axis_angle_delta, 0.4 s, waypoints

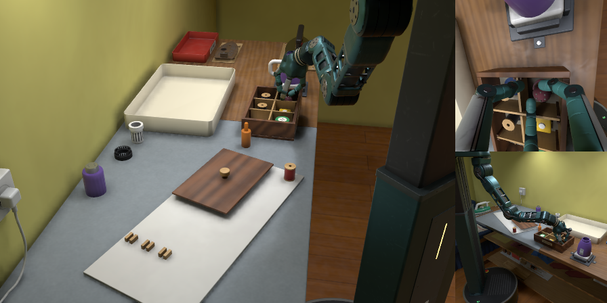R 619 -228 862, 31 4 -95, -94 -14 -31, 31, tips 0 -22 151, 20 12 152, -23 13 152. Base. Camera -584 822 1616, 70 -47 -53, -56 -83 -1

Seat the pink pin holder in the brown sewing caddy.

position: 0.0 0.0 -0.1; rotation: 0.93 0.18 -0.33 0.1; gripper: 4.0; thumb: 0.0 -0.7 0.2; index: 0.6 0.3 0.1; middle: 0.0 0.1 0.0
base: 0.0 0.0 0.0
